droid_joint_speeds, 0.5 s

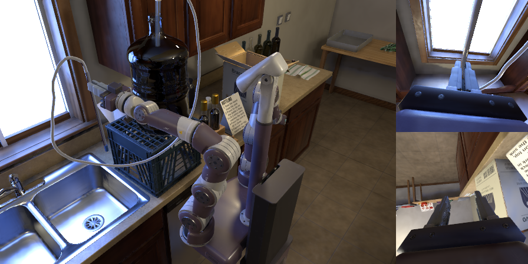R joints 76 -7 18 133 0 -19 0, 162 -587 1104, 20 -78 -59, 97 25 0, 54. L joints 12 -18 -8 110 -15 -4 16, 447 270 1541, 97 19 17, -19 98 -1, 9. Torso joints 708. Base. Camera -446 744 2012, 55 -61 -57, -75 -66 -1

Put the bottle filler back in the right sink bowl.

[0.00, 0.00, 0.00, 0.00, -0.01, 0.00, 0.01, 0.43, 0.00, 0.00, 0.00, 0.00, 0.04, 0.00, -0.04, 1.00, 0.000, 0.121, 0.221, 0.004]
